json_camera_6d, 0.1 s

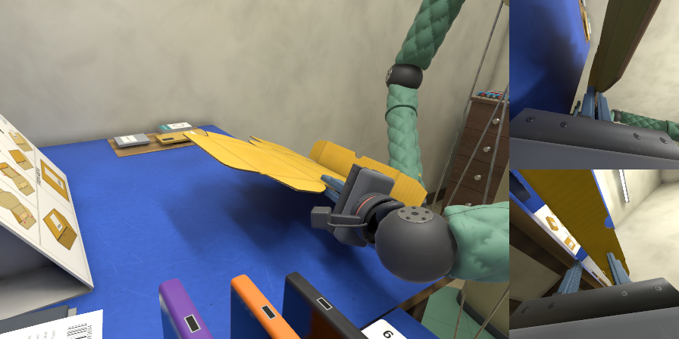R 222 11 807, -87 -36 -33, 33 -93 14, 46. L 127 25 582, -29 -31 91, 33 -92 -20, 2. Base. Camera 1145, 3 -92 -40
{"right": {"position": [0.222, 0.011, 0.807], "rotation": [0.361, -0.007, -0.933, 0.334, -0.933, 0.136], "gripper": 0.046}, "left": {"position": [0.127, 0.025, 0.582], "rotation": [-0.897, -0.237, -0.372, 0.328, -0.922, -0.204], "gripper": 0.002}, "base": [0.000, 0.000, 0.000]}

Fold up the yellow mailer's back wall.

{"right": {"position": [0.212, 0.000, 0.821], "rotation": [0.237, -0.265, -0.935, 0.079, -0.953, 0.291], "gripper": 0.046}, "left": {"position": [0.099, 0.038, 0.570], "rotation": [-0.838, -0.377, -0.394, 0.448, -0.888, -0.102], "gripper": 0.000}, "base": [0.000, 0.000, 0.001]}
